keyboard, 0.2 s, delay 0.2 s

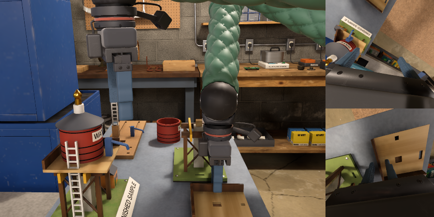R 125 371 666, 0 100 -1, -6 -1 -100, 30. L -74 118 485, 0 100 0, 28 0 -96, 110. Base. Camera 416, -1 26 97, 100 2 0

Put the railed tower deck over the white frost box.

R> d1 s1 x30
